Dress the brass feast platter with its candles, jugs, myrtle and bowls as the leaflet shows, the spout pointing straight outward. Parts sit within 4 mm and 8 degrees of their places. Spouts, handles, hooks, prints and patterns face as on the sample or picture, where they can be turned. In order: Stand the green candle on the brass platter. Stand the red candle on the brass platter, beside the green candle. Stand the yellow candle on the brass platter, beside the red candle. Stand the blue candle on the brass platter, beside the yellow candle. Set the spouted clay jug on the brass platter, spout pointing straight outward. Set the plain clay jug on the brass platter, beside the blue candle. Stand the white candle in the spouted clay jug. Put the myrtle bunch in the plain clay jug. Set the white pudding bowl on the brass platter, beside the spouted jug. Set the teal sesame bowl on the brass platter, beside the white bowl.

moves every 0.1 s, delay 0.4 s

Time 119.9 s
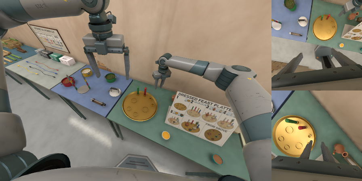C548 R552643388500600500598500521039e607563326 L474568336500600500599500490128e390510327

R561500481
R562500481
R561500480e531497470
R561500481
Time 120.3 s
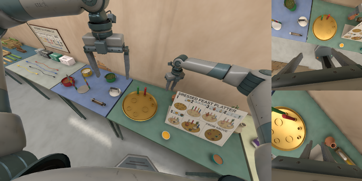C548 R574642381500600500598500521039e624561316 L474567336500600500599500490128e390509327

R561499481
R561499480
R561499480
R561499481e520497471
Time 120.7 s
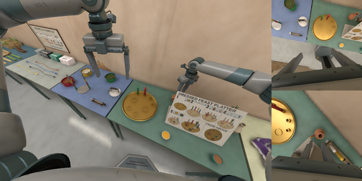C548 R596643375500600500598500521039e638561303 L474567336500600500599500490128e390509328

R559501482e517496474
R553503484
R539506487
R525507491
